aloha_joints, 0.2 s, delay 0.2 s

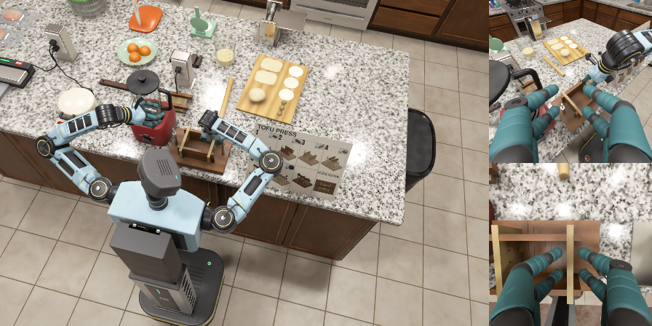R joints 105 32 -91 104 -90 88 -19, 487 -71 133, 25 2 -97, 2 -100 -2, 22, tips 18 -19 131, 19 19 131, -19 21 131, -19 -19 131. L joints 107 68 -55 130 -78 75 -58, 402 129 358, 63 -52 -57, -64 -77 -1, 34, tips 19 25 131, 19 -25 131, -19 -25 131, -19 25 132. Torso joints 684. Base. Camera -426 -376 1576, 49 8 -87, 23 -97 4
[1.867, 1.191, -0.951, 2.276, -1.357, 1.310, -1.013, 0.30, 0.019, 0.025, 0.131, 0.019, -0.025, 0.131, -0.019, -0.025, 0.131, -0.019, 0.025, 0.132, 1.829, 0.556, -1.588, 1.812, -1.569, 1.534, -0.329, 0.19, 0.018, -0.019, 0.131, 0.019, 0.019, 0.131, -0.019, 0.021, 0.131, -0.019, -0.019, 0.131, 0.684, 0.000, 0.000, 0.000]

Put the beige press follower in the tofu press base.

[1.867, 1.191, -0.951, 2.277, -1.357, 1.310, -1.012, 0.30, 0.019, 0.025, 0.131, 0.019, -0.025, 0.131, -0.019, -0.025, 0.131, -0.019, 0.025, 0.131, 1.972, 0.649, -1.473, 1.945, -1.549, 1.603, -0.318, 0.20, 0.018, -0.019, 0.131, 0.019, 0.019, 0.131, -0.019, 0.020, 0.131, -0.019, -0.019, 0.132, 0.684, 0.000, 0.000, 0.000]
